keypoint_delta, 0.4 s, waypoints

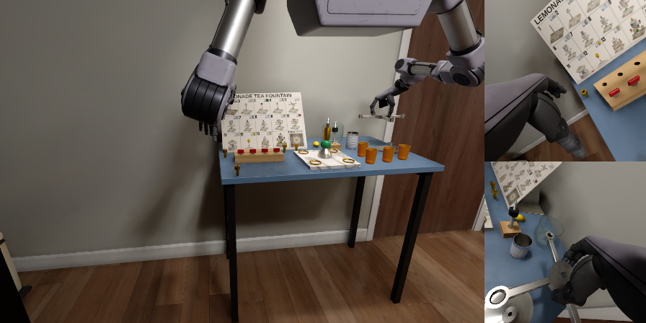R 678 198 1226, 1 100 1, -66 0 75, 52, tips 15 12 124, 23 79 125, 5 79 126, -12 42 56, -27 39 52. L -117 236 985, 0 100 0, 13 0 -99, 96, tips 15 12 123, 26 -105 124, 5 -106 125, -16 -106 122, -40 -102 103. Base. Camera 361, 0 33 94, 100 1 0

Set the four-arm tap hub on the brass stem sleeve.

R499428443502500524498500473t502529494i499485498m500483496r500500500l500501499 L501500500499500500499499500 B500500500
